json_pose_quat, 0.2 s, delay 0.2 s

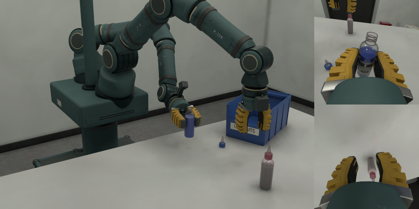R 176 -769 145, 2 -1 -100, 93 -36 2, 40. L 120 -547 96, -22 -96 -18, -97 23 0, 29. Camera -581 -1469 584, 50 80 -35, 85 -53 -1
{"right": {"position": [0.176, -0.769, 0.145], "rotation": [0.011, 0.824, 0.567, 0.005], "gripper": 0.040}, "left": {"position": [0.120, -0.547, 0.096], "rotation": [0.503, 0.477, -0.600, 0.399], "gripper": 0.029}}

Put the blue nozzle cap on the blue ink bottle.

{"right": {"position": [0.206, -0.681, 0.131], "rotation": [0.000, 0.753, 0.658, 0.001], "gripper": 0.038}, "left": {"position": [0.116, -0.527, 0.102], "rotation": [0.507, 0.472, -0.604, 0.395], "gripper": 0.005}}
